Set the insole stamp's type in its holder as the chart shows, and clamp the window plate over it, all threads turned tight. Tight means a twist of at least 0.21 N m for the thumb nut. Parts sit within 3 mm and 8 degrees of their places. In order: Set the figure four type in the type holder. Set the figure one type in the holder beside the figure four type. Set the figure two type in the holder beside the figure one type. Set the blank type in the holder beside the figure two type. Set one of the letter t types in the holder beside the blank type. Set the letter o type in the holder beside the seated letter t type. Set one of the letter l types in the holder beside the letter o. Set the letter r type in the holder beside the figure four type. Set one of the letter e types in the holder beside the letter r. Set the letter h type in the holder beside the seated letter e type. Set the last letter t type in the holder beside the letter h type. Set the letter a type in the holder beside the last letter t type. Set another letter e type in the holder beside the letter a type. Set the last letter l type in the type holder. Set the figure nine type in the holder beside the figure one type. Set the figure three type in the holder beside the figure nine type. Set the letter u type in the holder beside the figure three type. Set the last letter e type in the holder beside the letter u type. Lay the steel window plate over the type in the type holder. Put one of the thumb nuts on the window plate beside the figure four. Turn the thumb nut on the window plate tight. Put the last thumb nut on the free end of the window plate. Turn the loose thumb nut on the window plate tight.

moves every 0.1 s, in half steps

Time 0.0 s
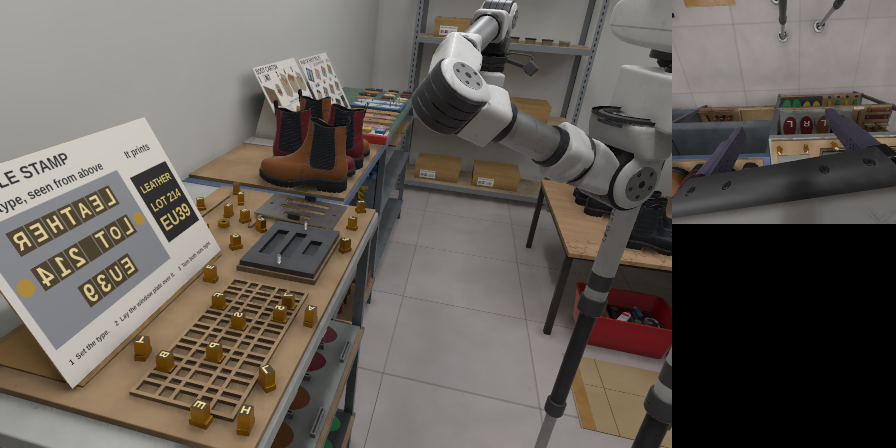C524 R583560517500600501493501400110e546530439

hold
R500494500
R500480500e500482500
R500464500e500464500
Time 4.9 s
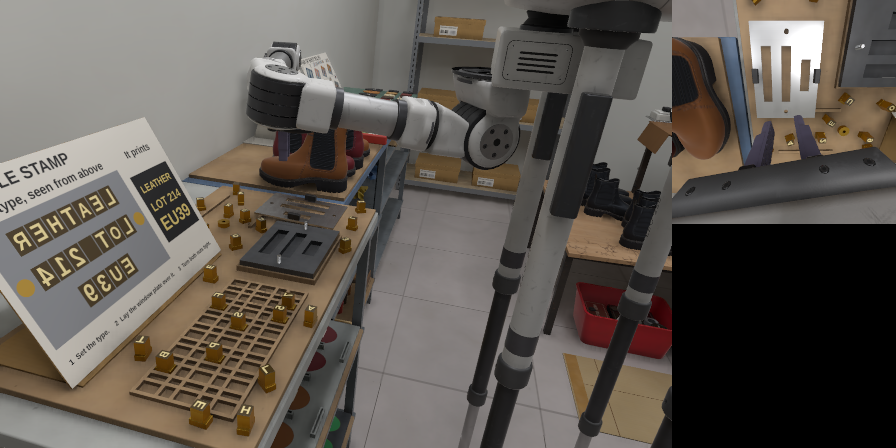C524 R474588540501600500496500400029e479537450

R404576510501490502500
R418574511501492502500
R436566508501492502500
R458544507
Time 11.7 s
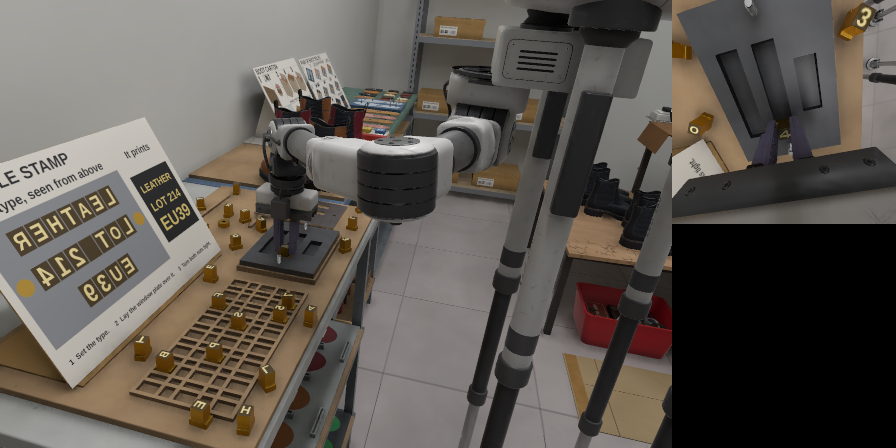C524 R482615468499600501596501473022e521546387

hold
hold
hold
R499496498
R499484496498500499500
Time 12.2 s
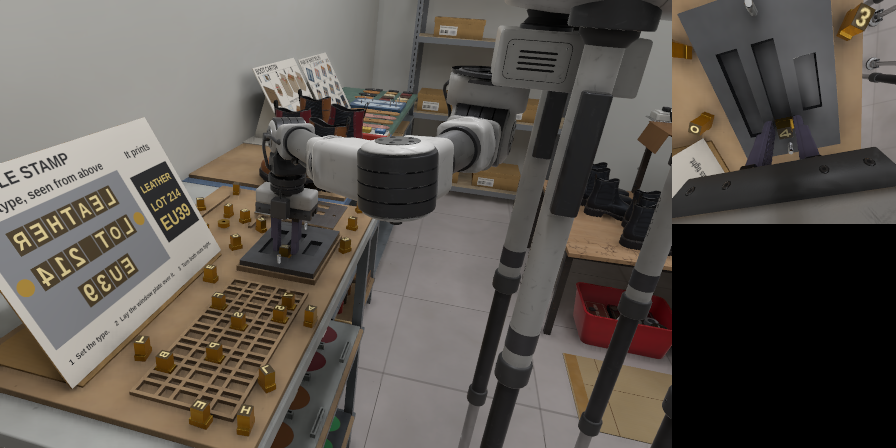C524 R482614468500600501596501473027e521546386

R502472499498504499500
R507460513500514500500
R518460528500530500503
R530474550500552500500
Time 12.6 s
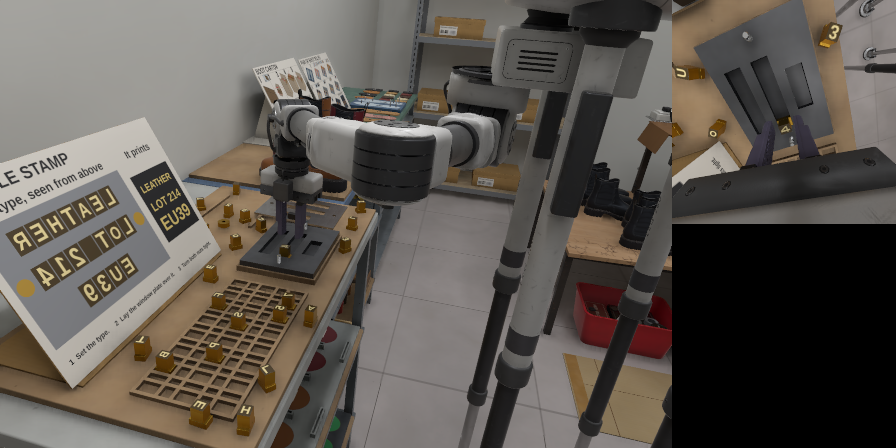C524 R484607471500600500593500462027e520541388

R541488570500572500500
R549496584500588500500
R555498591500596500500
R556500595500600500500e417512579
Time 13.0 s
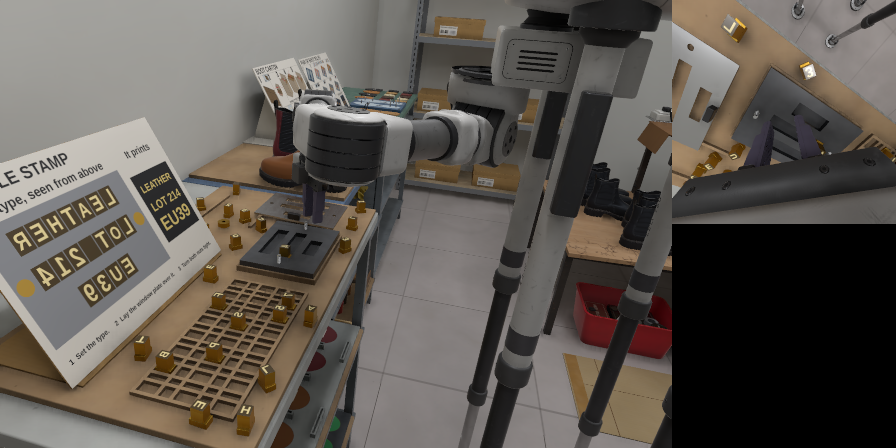C524 R496605491499600500544500410030e506540399

R556500597499600498500
R556500597501600498500
R556500595502600499500
R556500595502600499500
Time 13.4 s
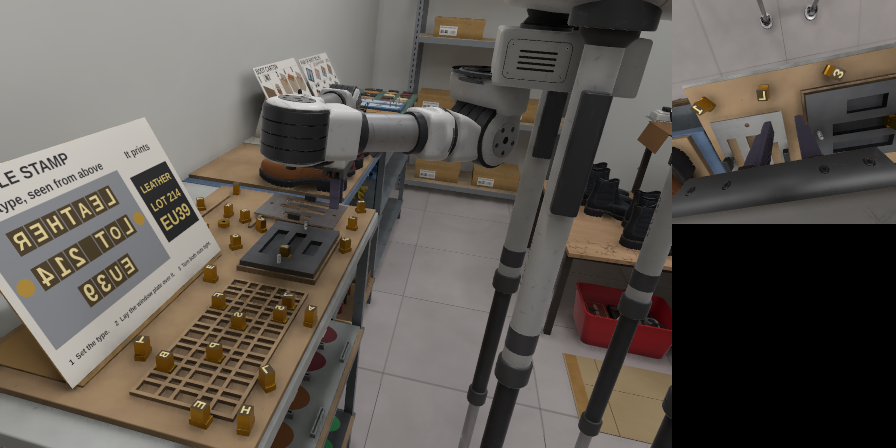C524 R508605512499600500470500405030e489542421

R556504595500600500500
R556510595500598500500
R552516588502590499500
R543520571501576498500
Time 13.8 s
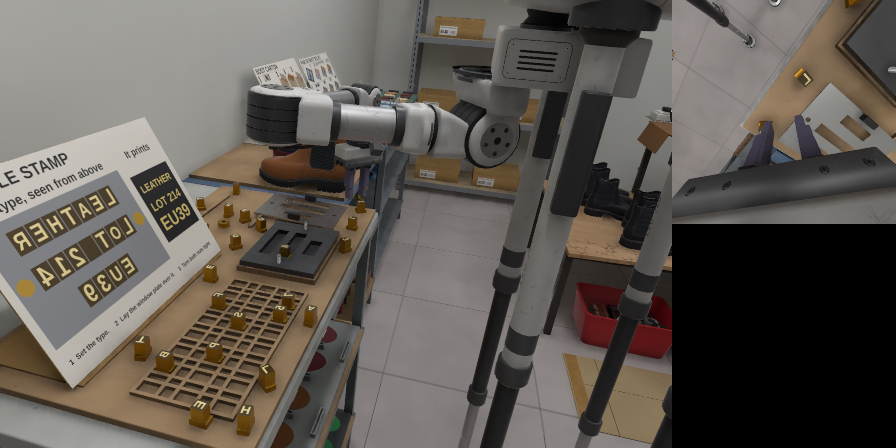C524 R520608531500600500415500447030e479543449

R532520552500556500500
R518516530500534500500
R508510516502516499500
Re499514502
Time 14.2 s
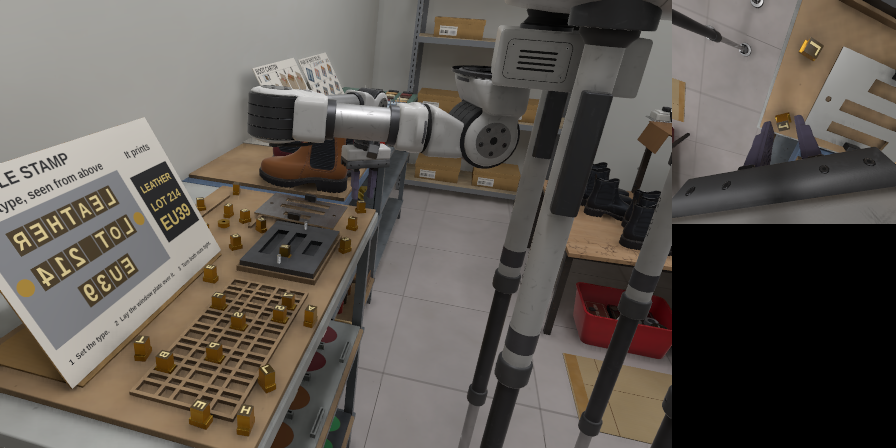C524 R524611538500600500405500468030e478545460

hold
R500500500500500500500
hold
hold
hold
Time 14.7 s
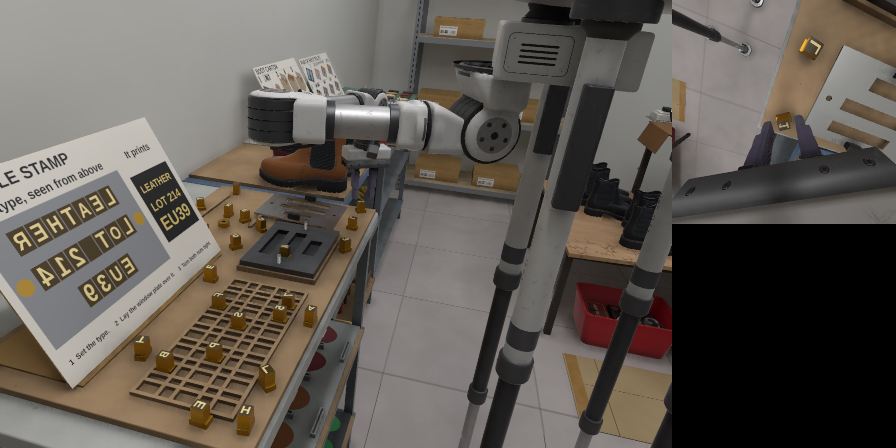C524 R524611538500600500405500468030e478546460

R501506504500496500500
R503516510500492500500
R502526508
R501532504
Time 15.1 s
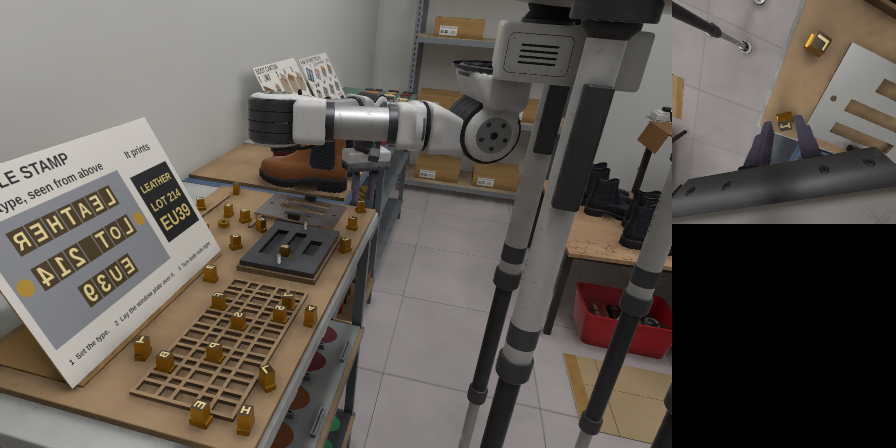C524 R524614539500600500406500465030e477548462

R500526500
R500516500500500500470
R500508500
hold
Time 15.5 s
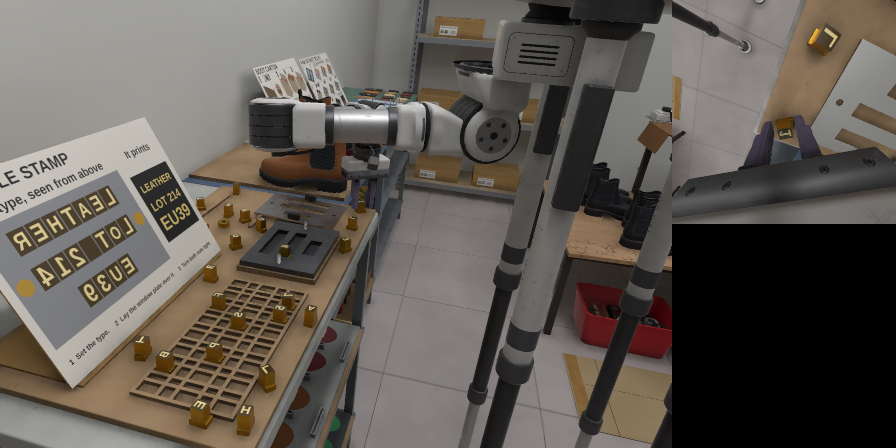C524 R524618539500600500406500465030e477550462

hold
hold
hold
R500498500
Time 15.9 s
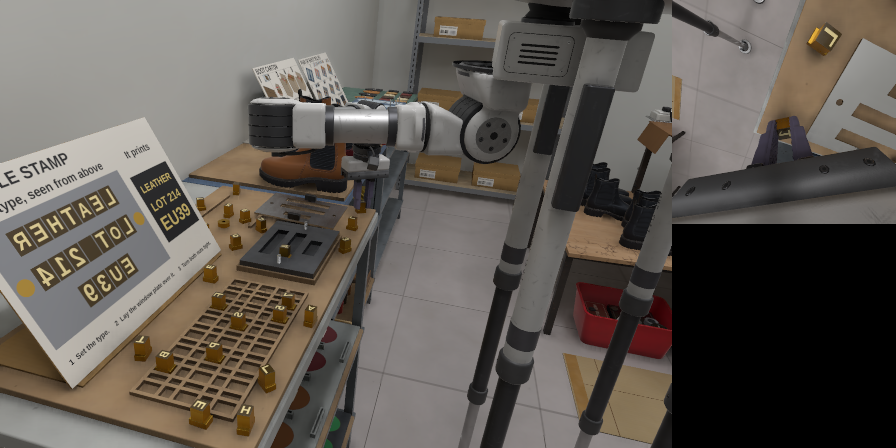C524 R524618539500600500406500465017e477550462

R500484500
R499464498500498500500
R493446487500488500500
R485438475500472500500
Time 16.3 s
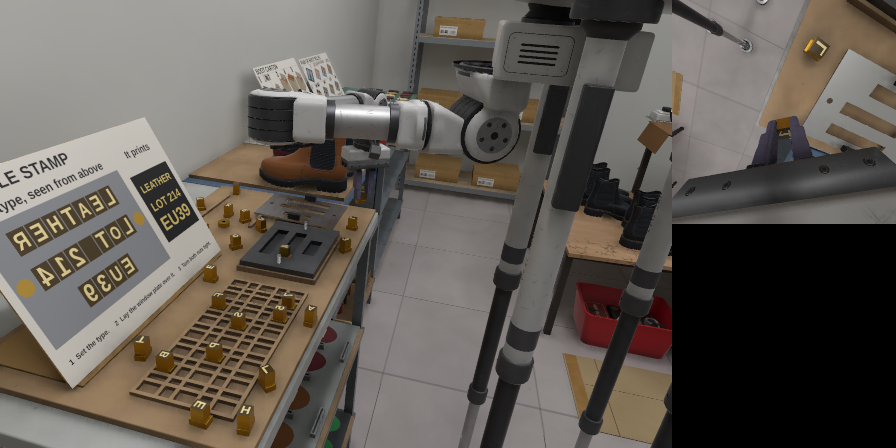C524 R524611538500600500408500461017e477546460

R472452456500450500500
R462472440500432500500e513490414
R454488425500416500500
R449496416498406501500
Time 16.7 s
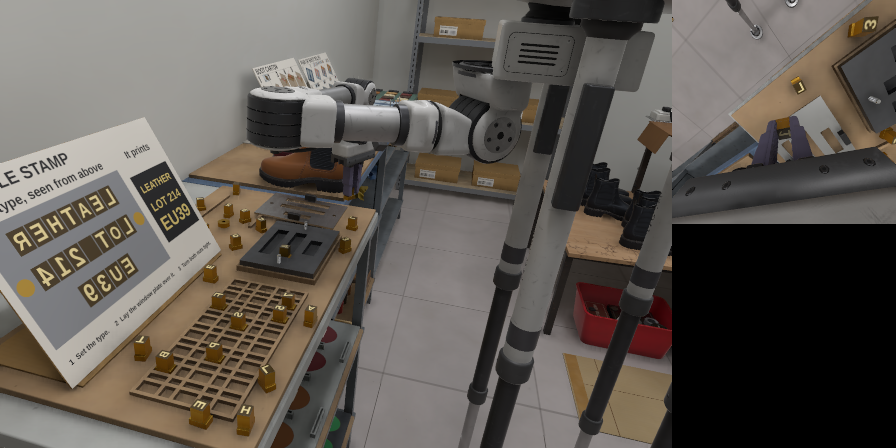C524 R514604523500600501444500417017e480543442

R446498413498402501500
R446498413498402501500
R446498413500402500500
R446498413500402500500e566500396
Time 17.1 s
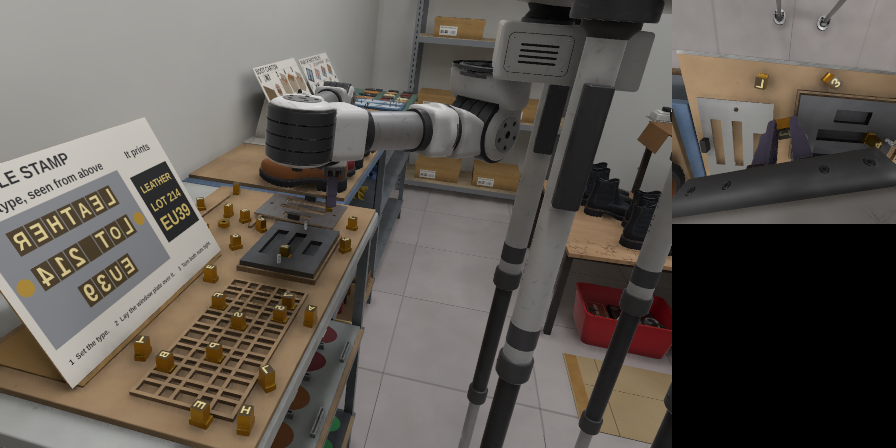C524 R502604504500600500515500401017e491541417

R446500413498402501500e567504408
R446502413498402501500
R446510413498402501500
R449518414500406500500
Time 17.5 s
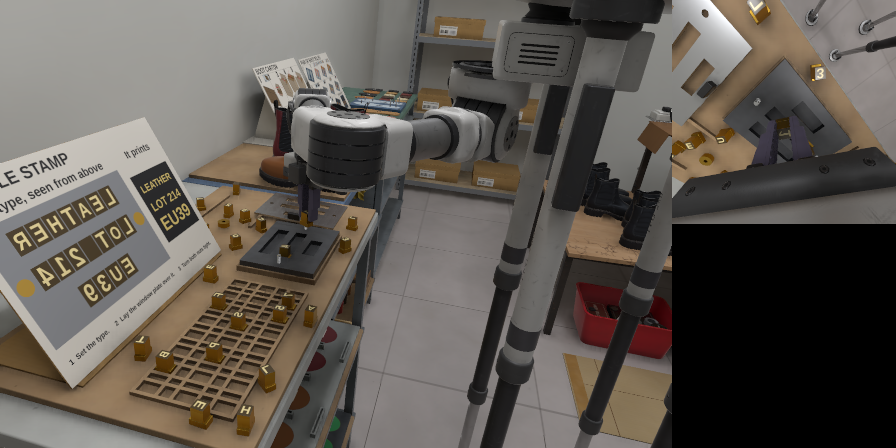C524 R491605485500600500578500438017e506542398

R456526425501422502500
R464530441499440502500
R478526462498462501500
R489516480500480500500
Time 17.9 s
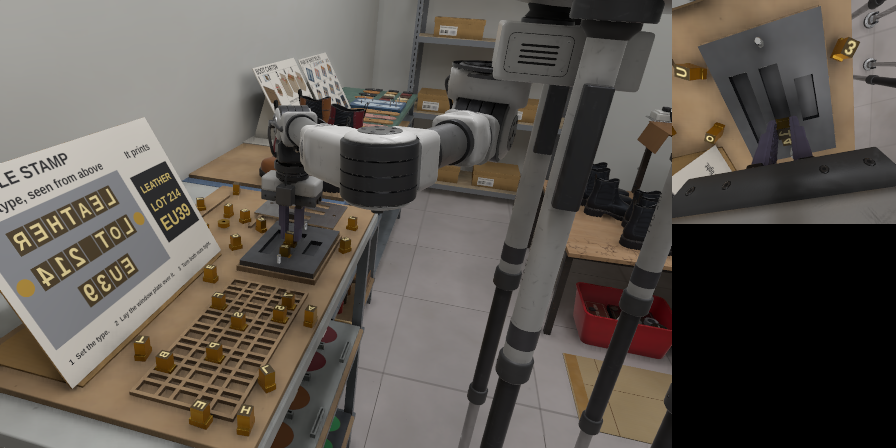C524 R484610474500600500596500471017e516544390

hold
R499500498
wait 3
R500500500
R499504498
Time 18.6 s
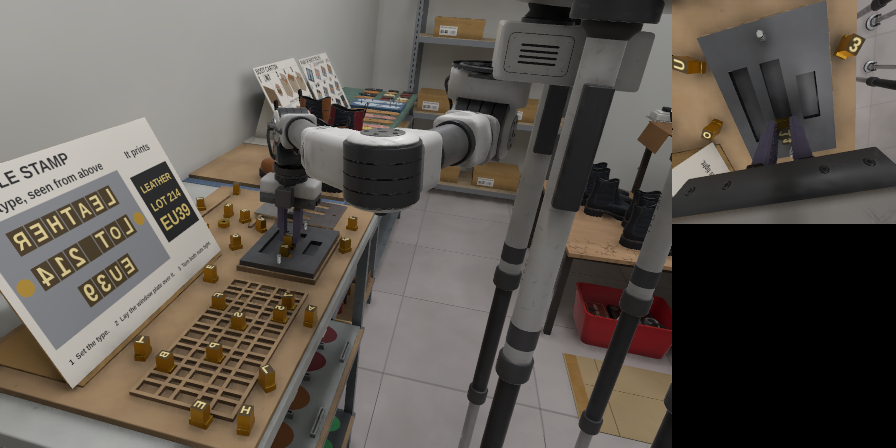C524 R484611473500600500597500474017e517544389

R498506499
R498504499
R499502498
R503502497
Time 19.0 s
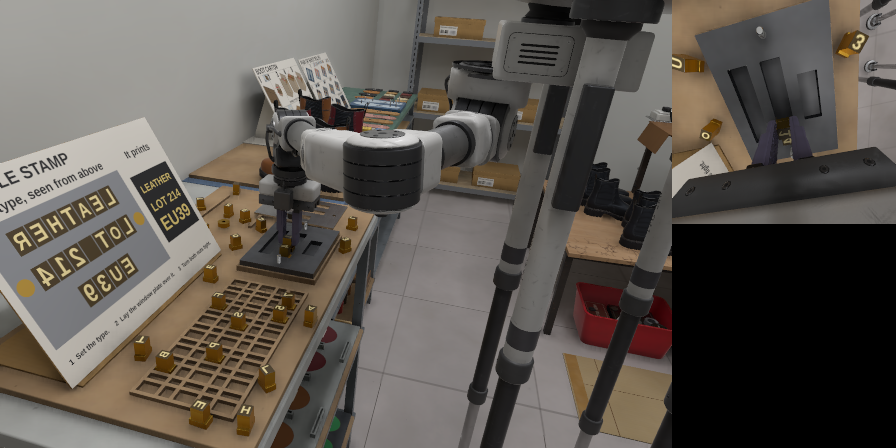C524 R483612472500600500597500474017e517545389

R501504498
R498504499
R496504499
R499506498
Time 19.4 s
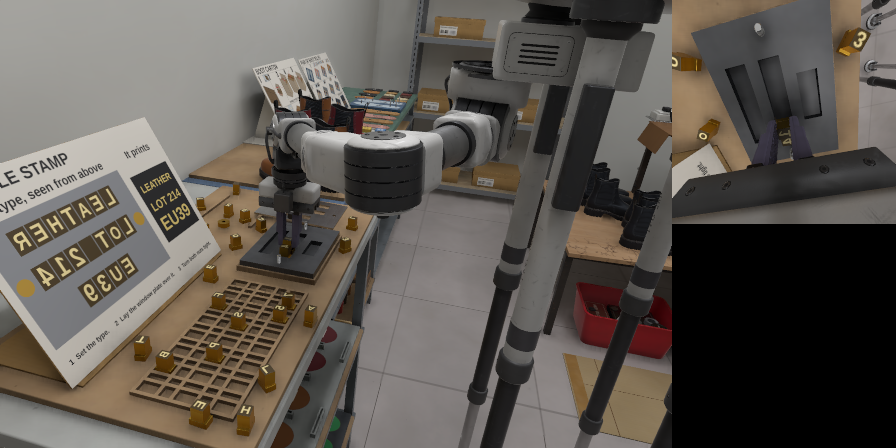C524 R483613472500600500597500474017e517545389

R501508496
R499510496
R499508498
hold
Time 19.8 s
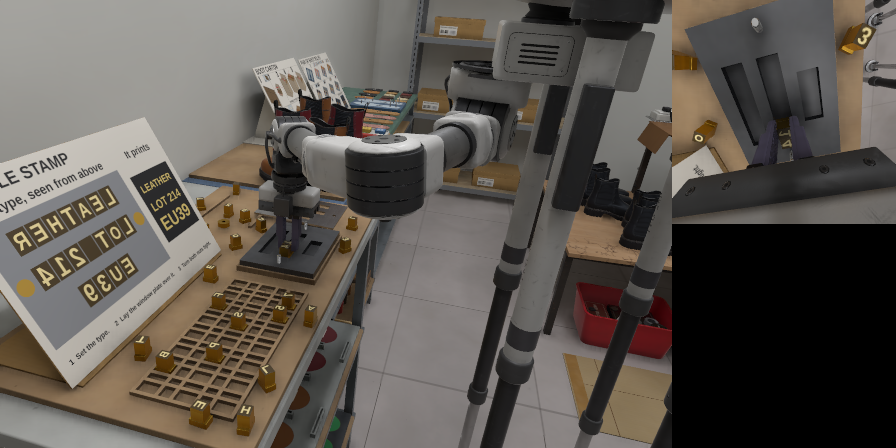C524 R483615472500600500597500474017e518546389

hold
hold
R499500498498500501510
hold
hold
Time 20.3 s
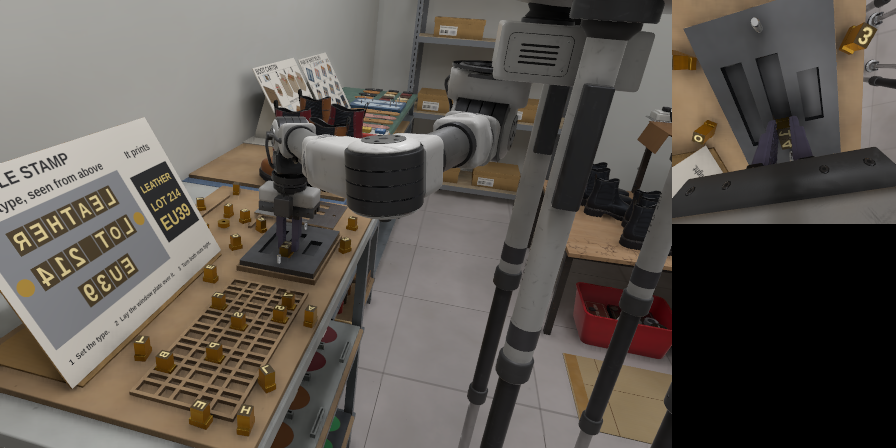C524 R483615472500600500597500474017e518546389

hold
hold
hold
R500492500
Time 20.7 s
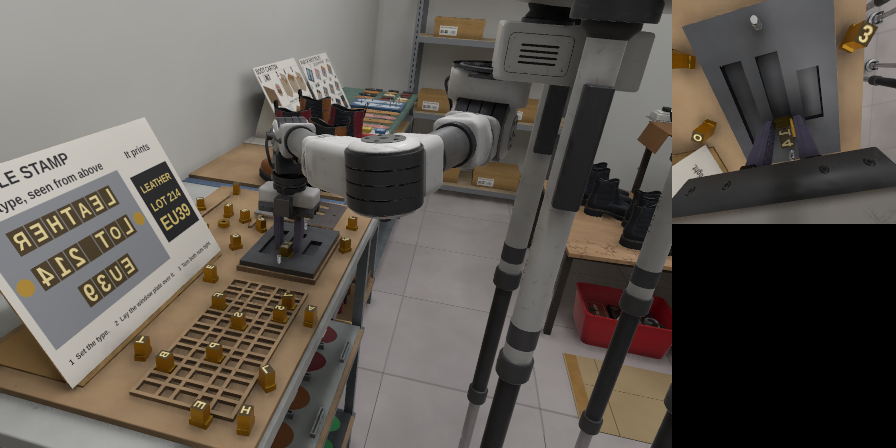C524 R483615471499600500597500474027e518546389

R500478500
R496464507500504500500e495490503
R486456518500514500500
R472462536499532498503
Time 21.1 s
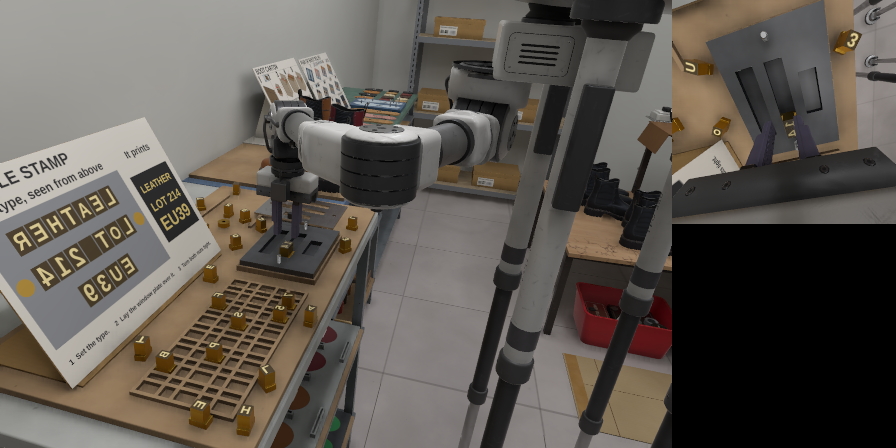C524 R481607474500600500594500467027e516543390

R455478557499552498500
R439492576500568500500
R430498588502578499500
R427500593502582499500
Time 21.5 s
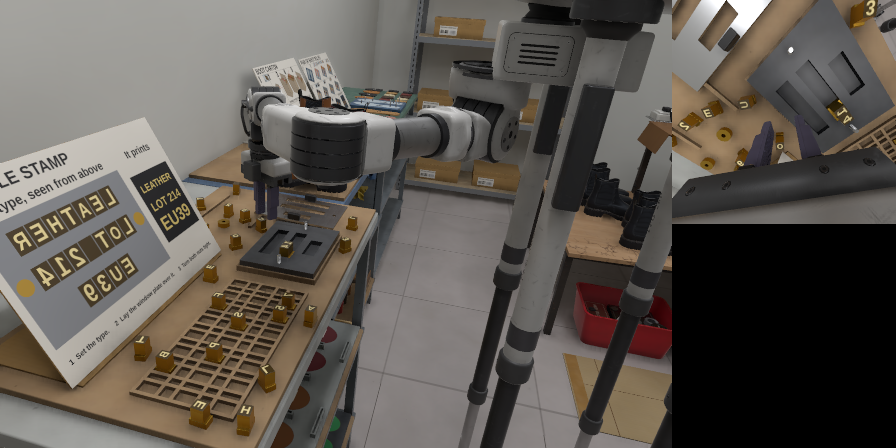C524 R468605491501600500565499424030e500542404

R426500596500584500500
R424504596501586502500
R426510596502586501500
R433518585502576499500
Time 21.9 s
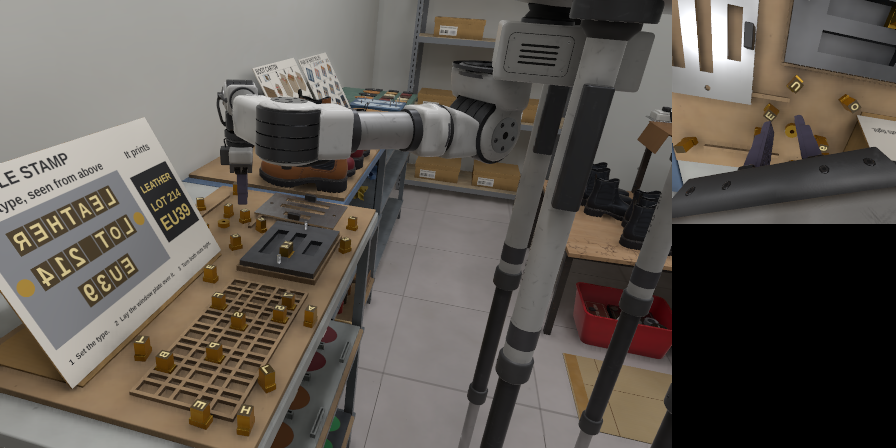C524 R454606510500600500514500401030e486543426

R444524570501564502500
R459524550501546502500
R475516529501526502500
R487508514501512502500
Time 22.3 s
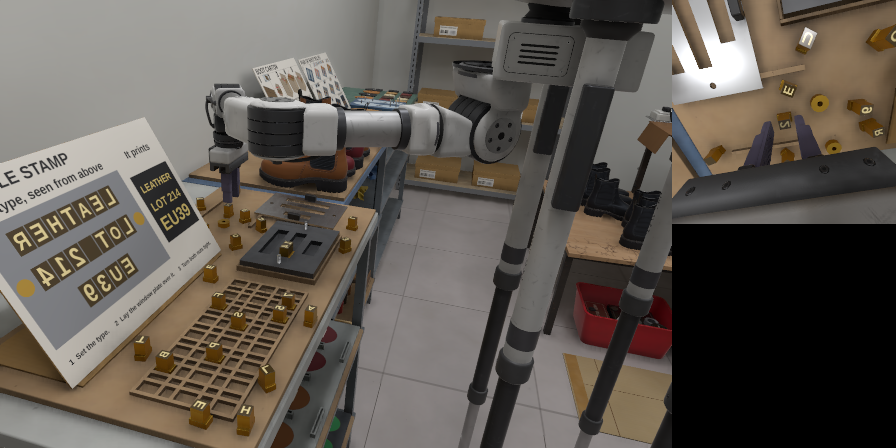C524 R445610522500600500478500402030e481546439

hold
hold
R499500498500500500500
hold
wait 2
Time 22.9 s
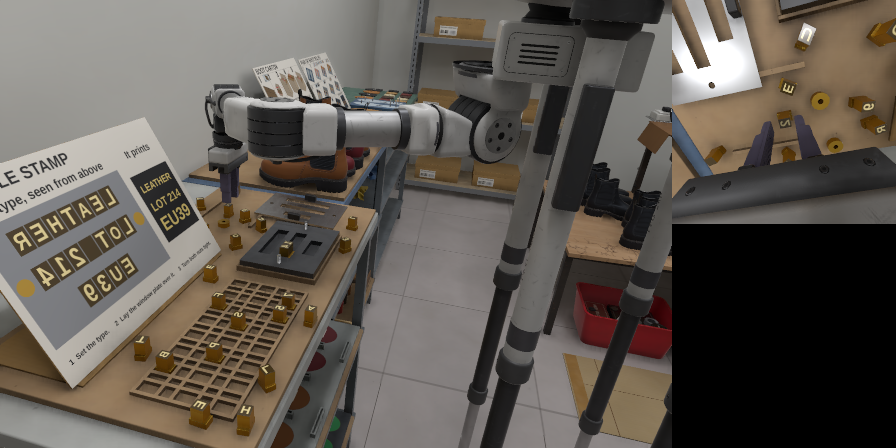C524 R444610522500600500476500403030e481546440

R500510500
R500520500
R500528500500502500500
R498530499
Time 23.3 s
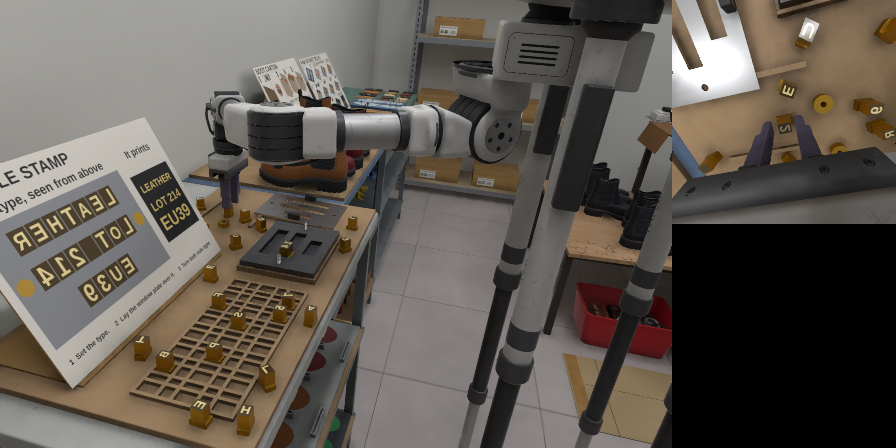C524 R444615522500600500475500403030e481548440

R498524501500502500500
R500514500500502500470
hold
R500502500
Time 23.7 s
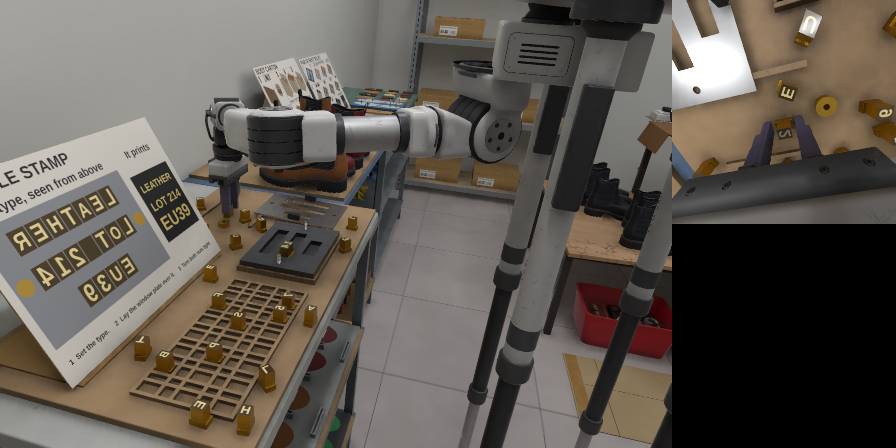C524 R444618522500600500474500403023e481550440

hold
hold
hold
R500498500
R500484500
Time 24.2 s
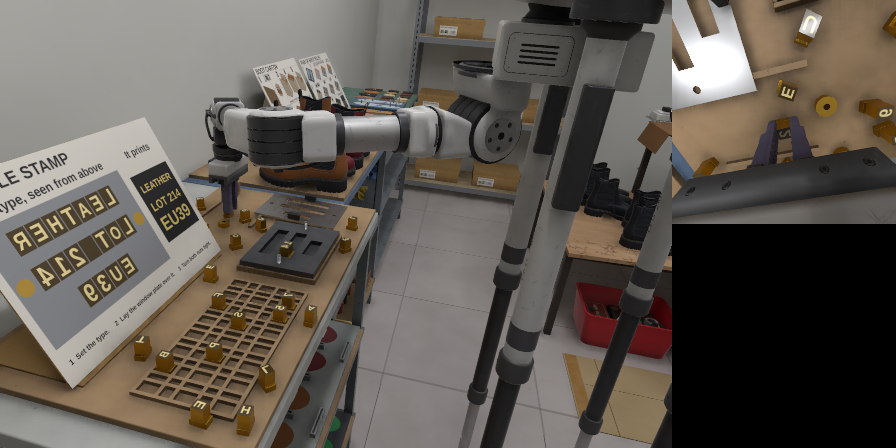C524 R444617522500600500474500403017e481550440

R501466498500498500500
R512446489500488500500e504480483
R523436476500474500500
R538450457500456500500
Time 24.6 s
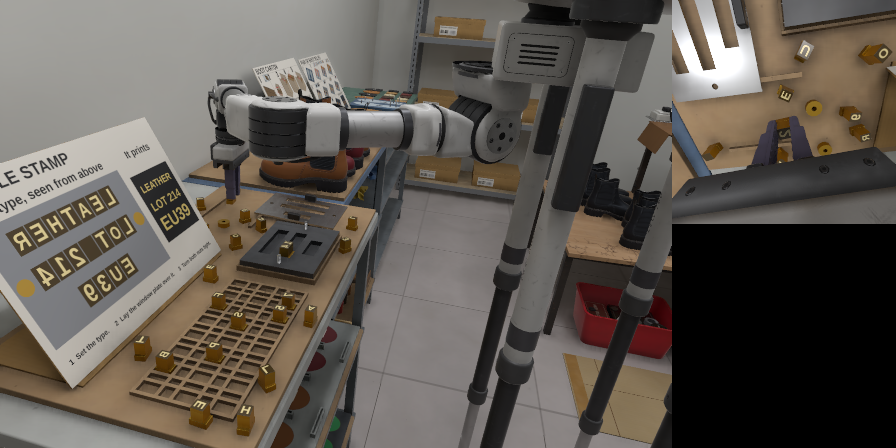C524 R447606518499600500488500401017e482545436

R555470442500440500500
R568488429500426500500
R576496420500418500500
R581498415499414498500
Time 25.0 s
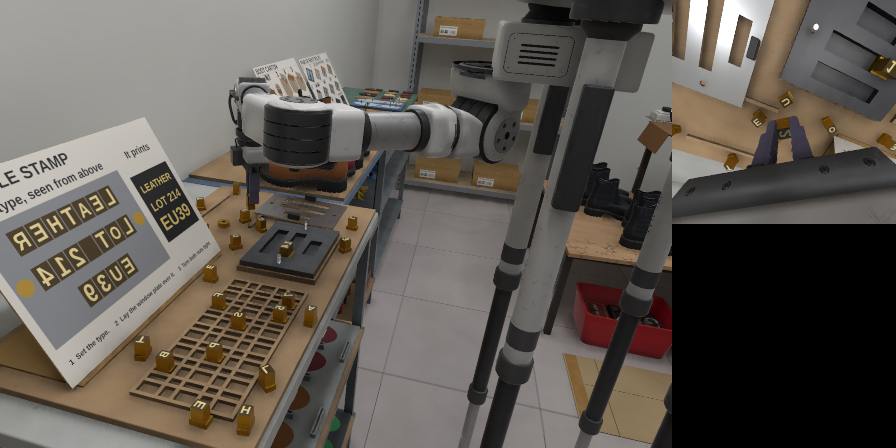C524 R462603502499600500543500410017e490542419

R581500415499412498500
R579510415500414500500e569506414
R576520418500418500500e573512421
R562528430499430498500
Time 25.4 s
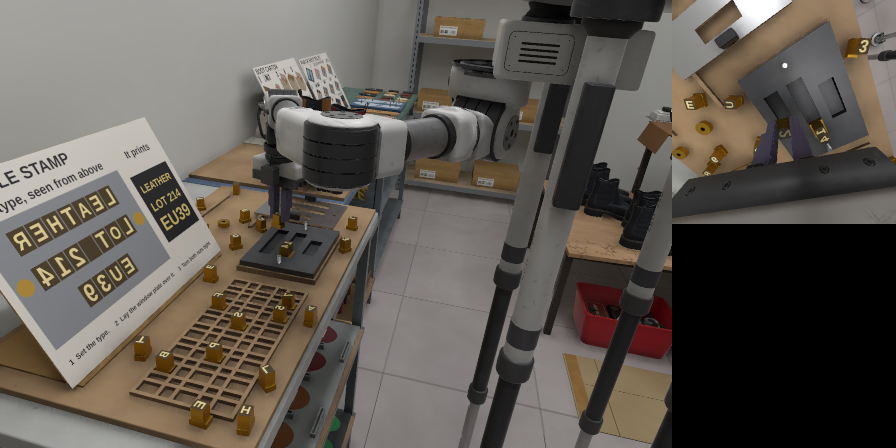C524 R479606484499600500588501452017e504542400

R550532444499444498500
R530524463500464500500
R515514480500482500500
R506508492
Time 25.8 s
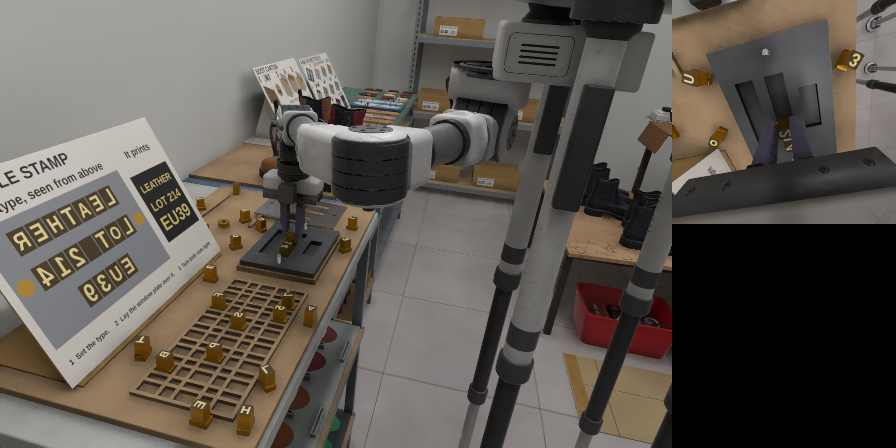C524 R485611477500600500597500474017e514544392

hold
hold
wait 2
R499500498
R498504499
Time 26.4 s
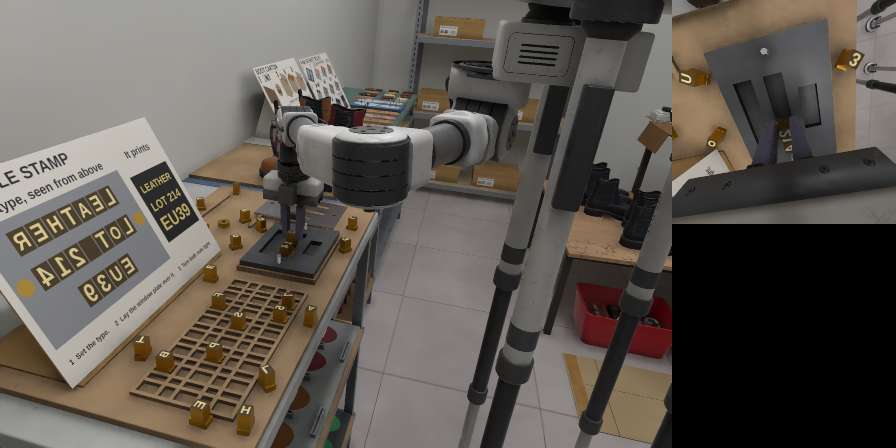C524 R485611477500600500597500474017e514544392

R497506497
R498506499
R499504498
R501502498
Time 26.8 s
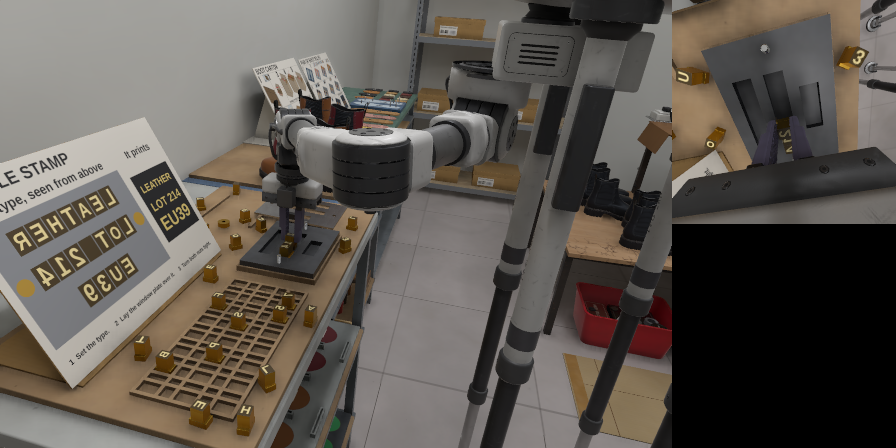C524 R484612476500600500597500474017e514545391

R501504498
R498504499
R498504499500498500500
R499506498
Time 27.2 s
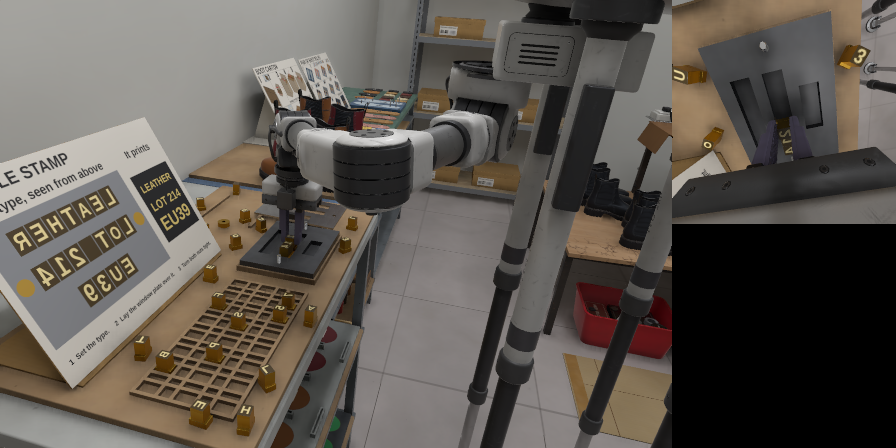C524 R484614476500600500597500475017e514545391

R499508496
R499510496
R499508496
R499504496
hold
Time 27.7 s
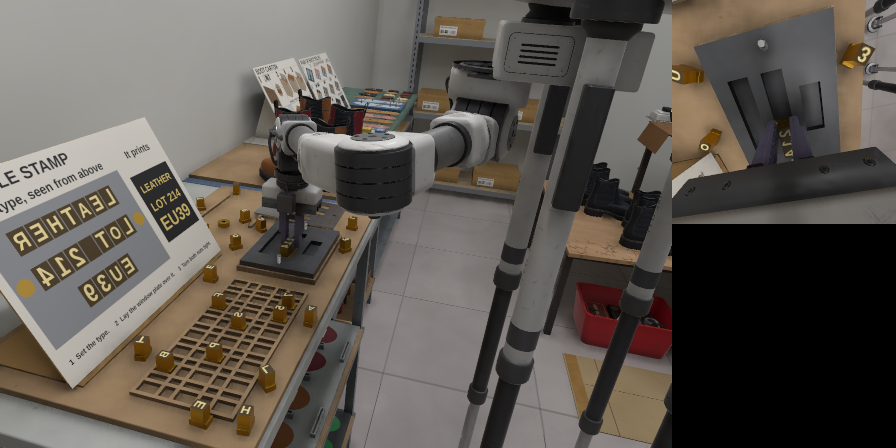C524 R484615476500600501597500474017e515546391

hold
R500500500500500500500
hold
hold
hold
R499500498500500500510
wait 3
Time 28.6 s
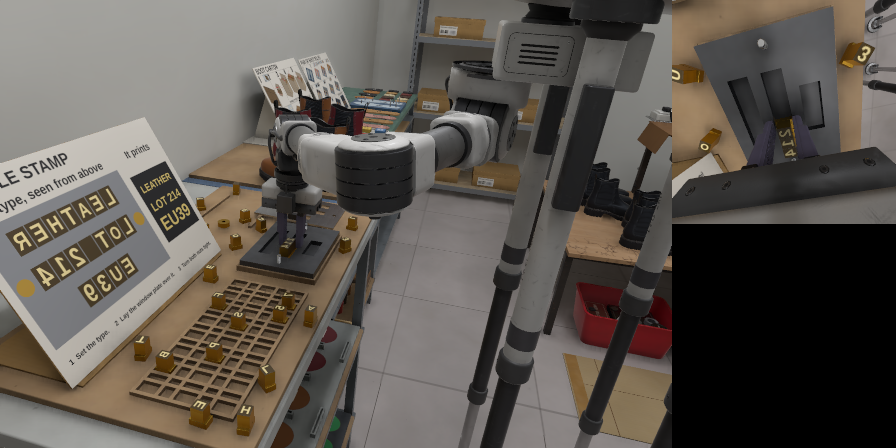C524 R484615475500600501597500474027e515546391

R500500500
hold
R500496500
R499486498498500501500
R498472501498502501500
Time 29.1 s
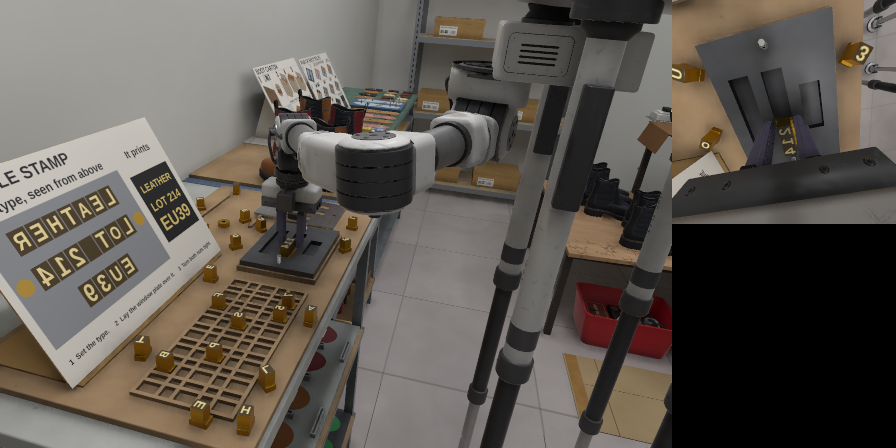C524 R484614475500600500597500474027e515545391

R493460512500506500500
R485460529500514500503
R474472550500524500500
R465486571500532500500
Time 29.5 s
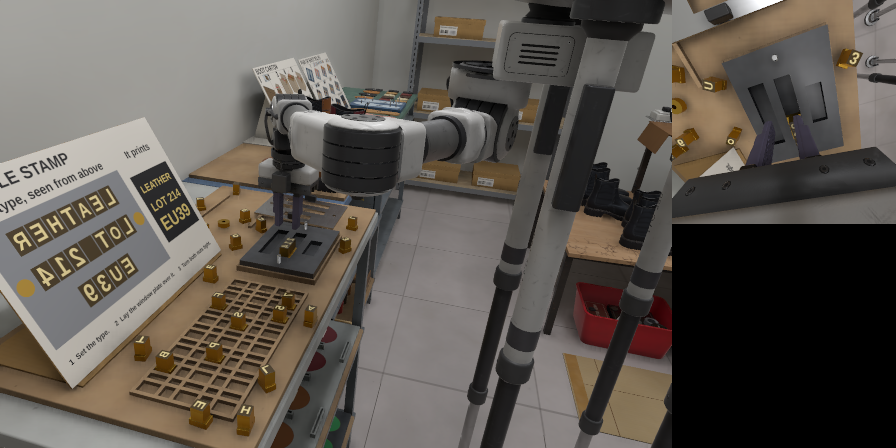C524 R481606481499600500593501464027e509541396

R457496588499540498500
R451500597500546500500
R448500602500548500500
R448500602500548500500
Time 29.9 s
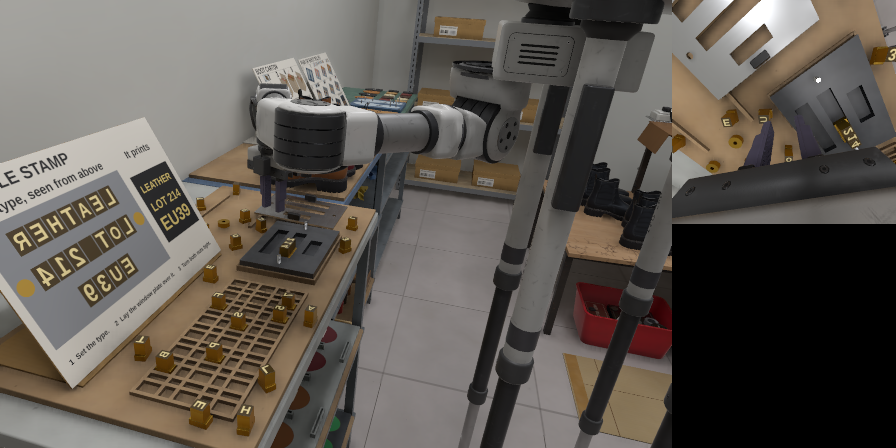C524 R471605502500600499577499436030e492541415

R450500602500546500500
R450502602502546501500
R447502600502548501500
R447500600501548502500
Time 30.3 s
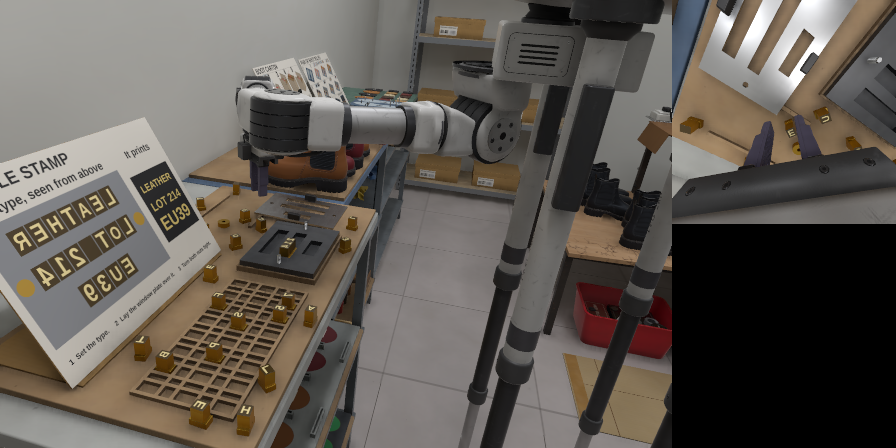C524 R461605522500600500553500415030e482542437

R448500602500548500500
R447504600500548500500
R449512598502546501500
R453518591502542501500
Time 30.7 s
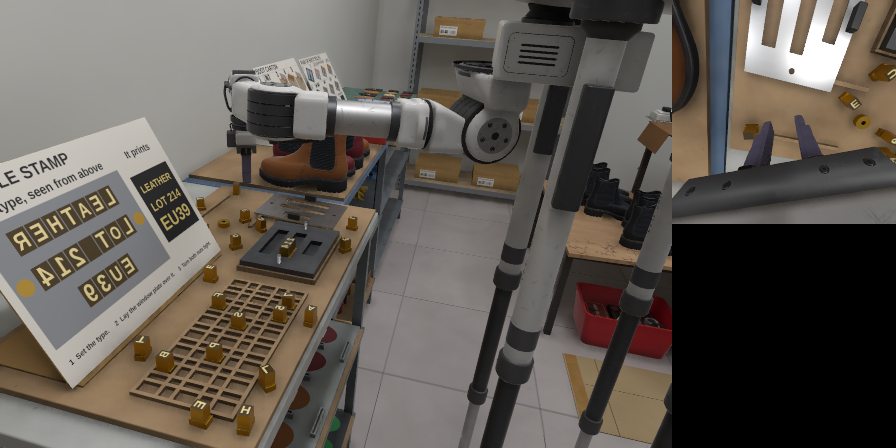C524 R449606547500600500516500401030e478544461

R461522574501534502500
R471522555501526502500
R481516532501516502500
R489508513501508502500
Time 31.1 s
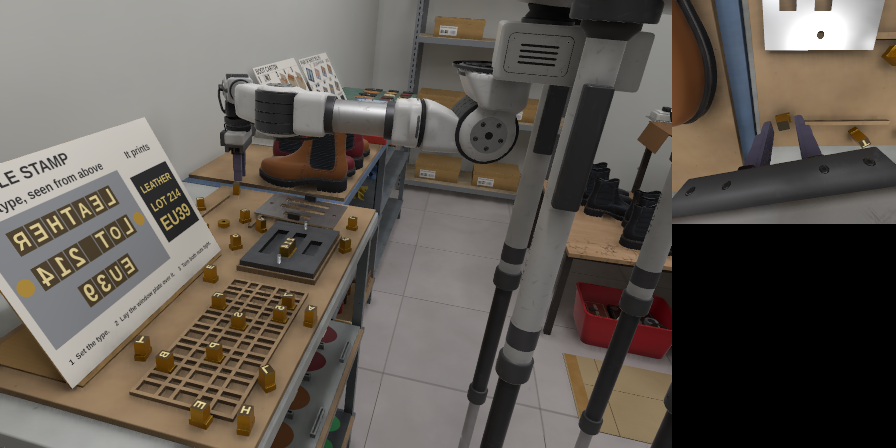C524 R443610560500600499495499400030e478547477

R495504503
hold
hold
hold
hold
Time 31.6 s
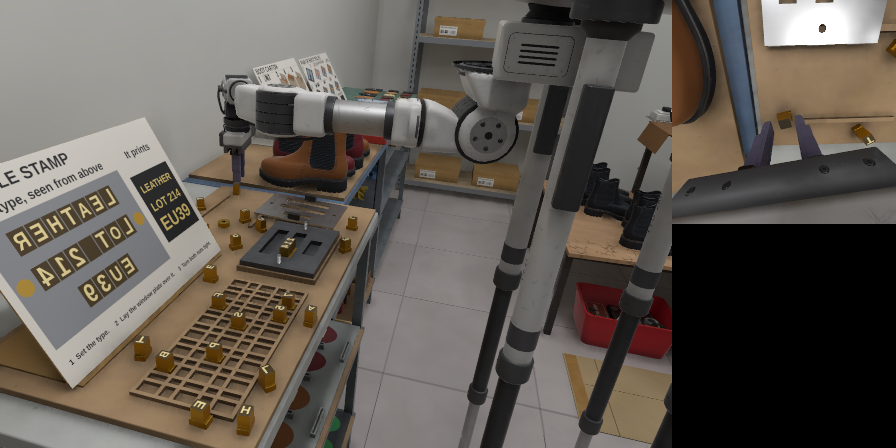C524 R442610560499600500494500400030e478547477

R500508500500498500500
R498518501
R498526501500496500500
R498530501500494500500
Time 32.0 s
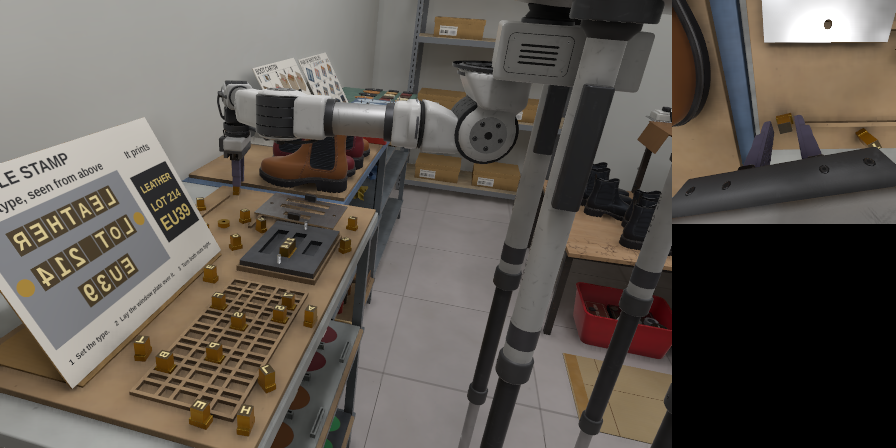C524 R442615560500600500497500400030e478549478

R498524501
R500514500502498499470
R500506500
hold
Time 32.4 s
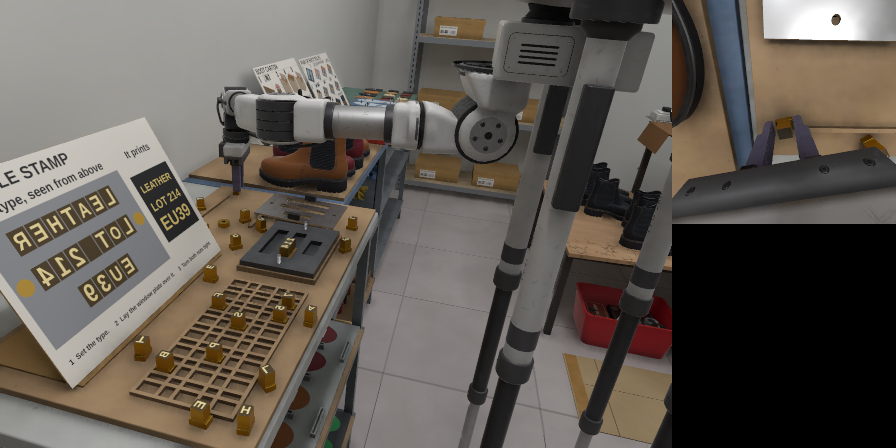C524 R442617560500600500498500400019e479551477

hold
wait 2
R500498500
R500482500
R501462498500498500500
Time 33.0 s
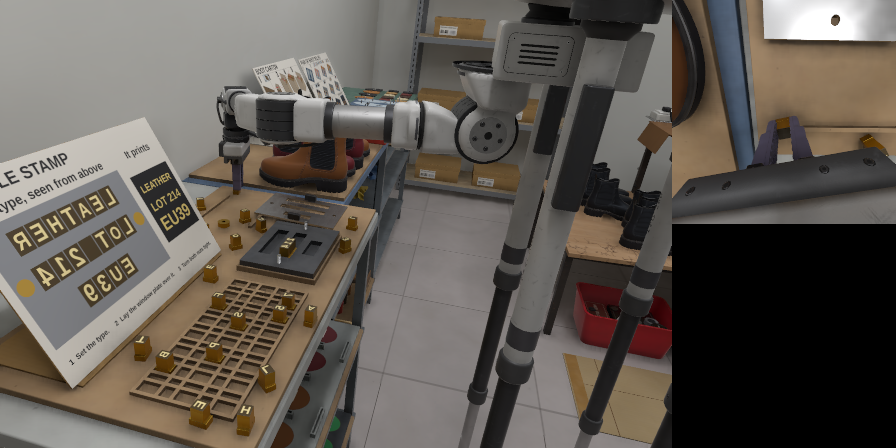C524 R442617560500600500498500400017e479550477

R509444485500492500500
R519438468500484500500
R531452444498474501500e495482433
R543472425499464498500e498492412
